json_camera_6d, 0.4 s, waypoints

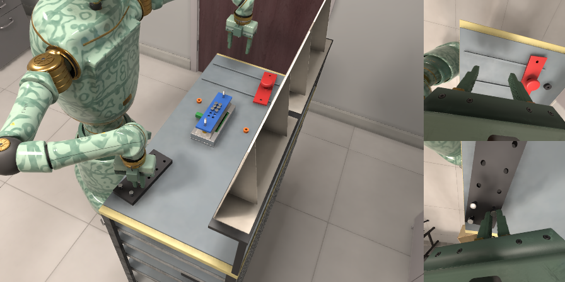R -221 128 1082, -5 63 77, 100 7 0, 12. L 107 -372 1418, -5 64 77, 90 36 -23, 65. Base. Camera 984, 4 -63 -77
{"right": {"position": [-0.221, 0.128, 1.082], "rotation": [0.057, -0.771, 0.634, 0.997, 0.074, 0.000], "gripper": 0.012}, "left": {"position": [0.107, -0.372, 1.418], "rotation": [0.424, -0.683, 0.595, 0.904, 0.358, -0.233], "gripper": 0.065}, "base": [0.000, 0.000, 0.000]}

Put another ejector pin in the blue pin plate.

{"right": {"position": [-0.192, 0.036, 1.103], "rotation": [0.101, -0.769, 0.631, 0.994, 0.107, -0.028], "gripper": 0.009}, "left": {"position": [0.107, -0.373, 1.418], "rotation": [0.424, -0.683, 0.595, 0.904, 0.358, -0.233], "gripper": 0.065}, "base": [0.000, 0.000, 0.000]}
